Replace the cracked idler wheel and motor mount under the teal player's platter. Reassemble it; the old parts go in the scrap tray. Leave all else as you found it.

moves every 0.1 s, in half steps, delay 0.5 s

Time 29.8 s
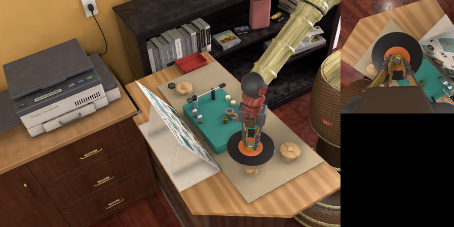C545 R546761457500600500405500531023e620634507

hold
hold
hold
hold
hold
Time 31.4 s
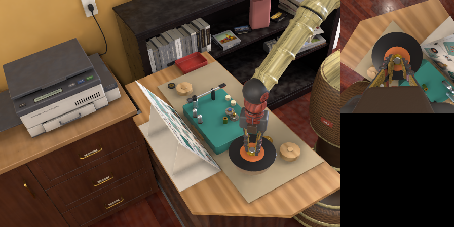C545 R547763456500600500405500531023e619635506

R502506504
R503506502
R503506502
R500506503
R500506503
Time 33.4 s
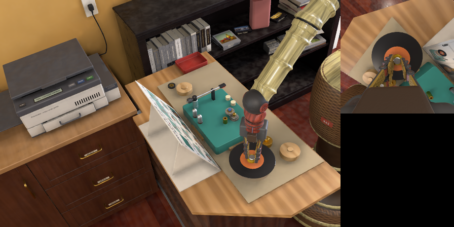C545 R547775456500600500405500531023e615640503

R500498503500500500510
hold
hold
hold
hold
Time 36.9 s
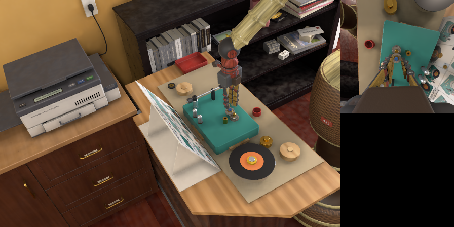C545 R534768522500600499425499434024e614631536

hold
hold
hold
hold
hold
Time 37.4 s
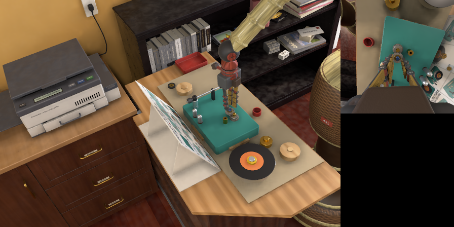C545 R534772523500600499425499434024e612633536

hold
R505496496
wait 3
R503506500
R503512500
R503516500
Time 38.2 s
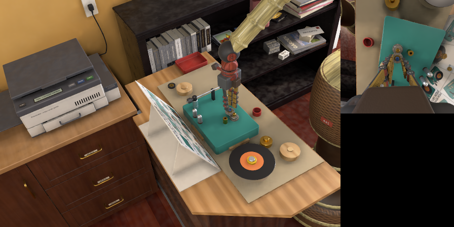C545 R534772523500600499425499434024e612633536

R503510500
R503504500
hold
R503496500500500500476
hold
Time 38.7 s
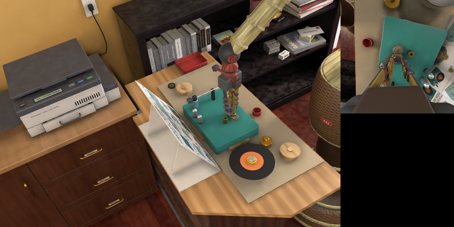C545 R534775523500600499425500434024e611634535

hold
hold
hold
hold
hold
hold
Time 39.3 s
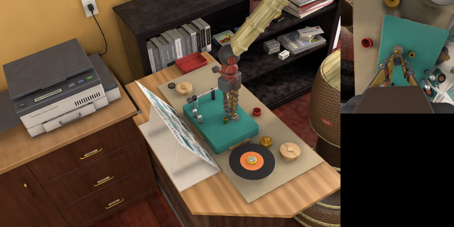C545 R534776523500600499425500434024e610635535

hold
hold
R504490501
R504486501
R504478501
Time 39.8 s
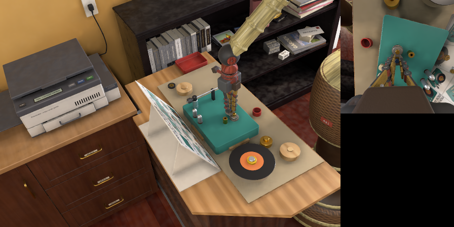C545 R534776522500600499425499434012e611635535

R504478501
R494478508
R487484518
R479492529
R476502534
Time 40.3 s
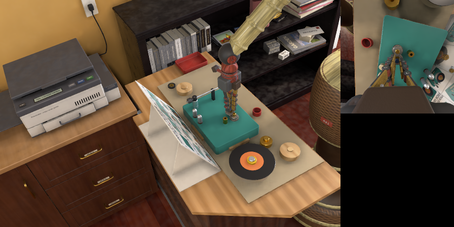C545 R534774523500600499425500434011e611634536

R474514533502500501500
R479528529
R485532521
R492534514
R497528508
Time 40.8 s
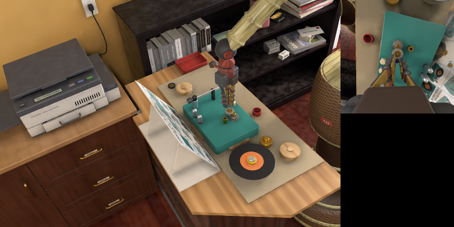C545 R530771528500600499425500434011e610634538

R500524503
R503516500
R503508500
hold
hold
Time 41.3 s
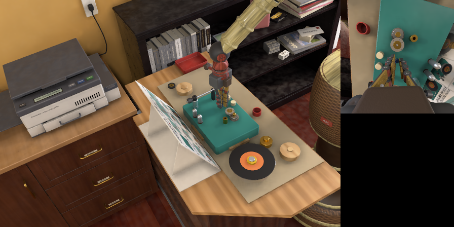C545 R526779533500600500425500434011e605639540

R503498500500500500511
hold
hold
hold
hold
hold
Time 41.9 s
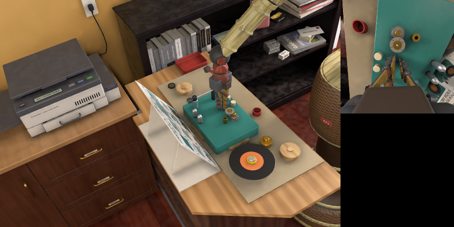C545 R526782533500600500425500434011e603641540

R504492501
R504482501
R505470496500502500528
R509462491500506500500
R514460483500512500500
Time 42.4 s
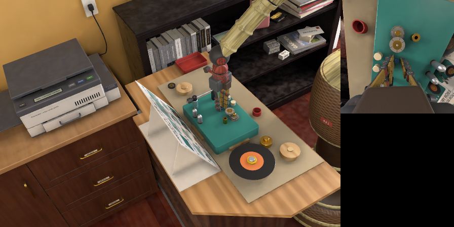C545 R526783533500600500425500434022e602641540

R519464477500518500500
R524470470500524500500
R528478468500526500500
R527486470500524500500
R523494475500520500500
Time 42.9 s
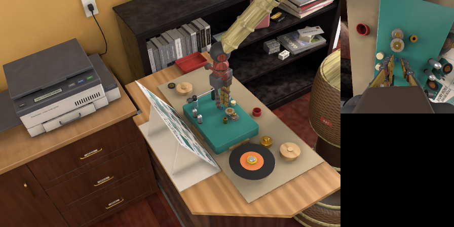C545 R527776531500600500423500437026e606637539

R518502481498516499500
R512504487498510499500
R507504493500506500500
R504504498
R503502500
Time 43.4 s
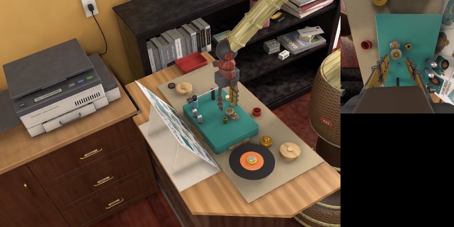C545 R532772525500600500412500452050e611634537

hold
R503498500
hold
hold
R503504500
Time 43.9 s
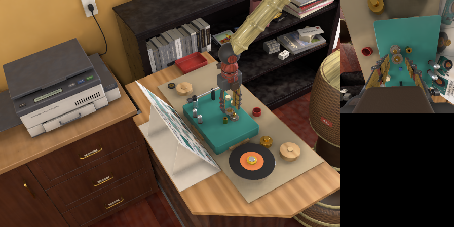C545 R534774523500600500409500458050e611634535

R503512500
R503516500
R503512500
R503506500
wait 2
R504496501500500500479
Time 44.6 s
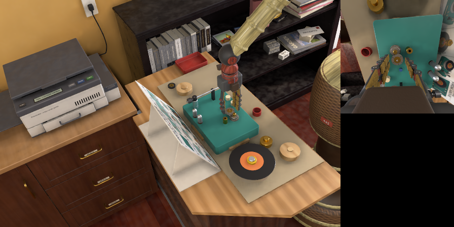C545 R534776523500600500409500458050e610635535

hold
hold
hold
hold
hold
hold
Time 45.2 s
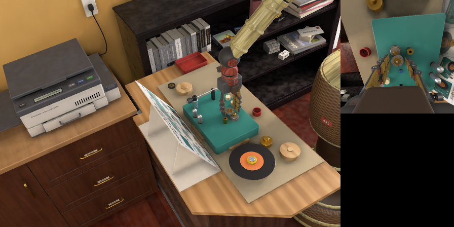C545 R534778523500600500409500458050e609636535

hold
hold
hold
R503490500
R503480500
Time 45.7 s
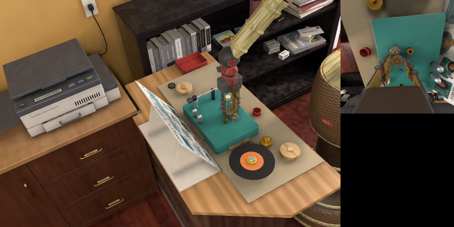C545 R534778523500600500409500458038e609636535

R503466500
R504454501
R500448510500504500500
R494448523500508500500
R485456541500516500500
R477462560500522500500
